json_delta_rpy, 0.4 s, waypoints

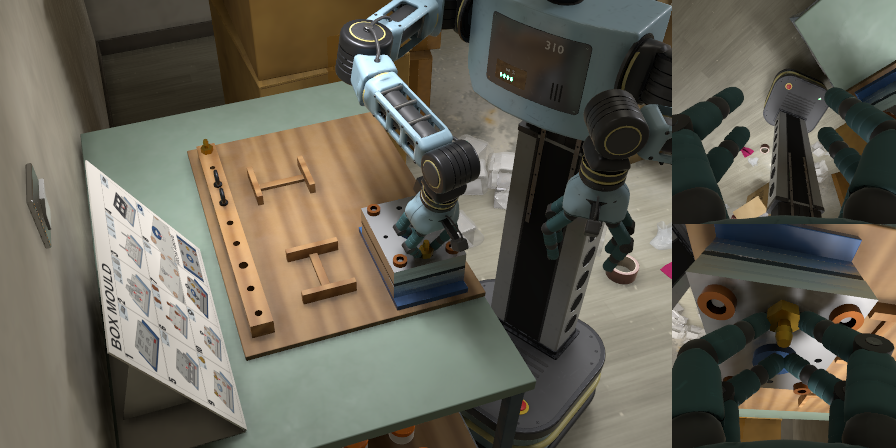R 445 9 111, -11 -29 -95, 94 -34 0, 18, tips 18 -17 130, 19 18 130, -19 7 127, -19 -7 127. L 421 279 246, -1 0 -100, 39 -92 0, 61, tips 19 39 131, 19 -39 131, -19 -38 131, -19 38 131. Base. Camera 1219 568 1037, -52 -51 -68, -68 73 -4

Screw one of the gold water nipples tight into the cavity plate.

{"right": {"position": {"x": -11.1, "y": 13.9, "z": 0.3}, "rotation": {"roll": -0.2, "pitch": -0.1, "yaw": -64.8}, "grip": 0.03, "thumb": {"thumb_x": 0.1, "thumb_y": 8.5, "thumb_z": -3.2}, "index": {"index_x": 0.0, "index_y": -12.7, "index_z": -4.5}, "middle": {"middle_x": 0.0, "middle_y": -1.7, "middle_z": -0.8}, "ring": {"ring_x": 0.0, "ring_y": 1.7, "ring_z": -0.8}}, "left": {"position": {"x": -0.2, "y": -0.1, "z": 0.1}, "ring": {"ring_x": 0.0, "ring_y": 0.1, "ring_z": 0.0}}, "base": {"forward": 0.1, "left": 0.0, "turn_left": 0.0}}
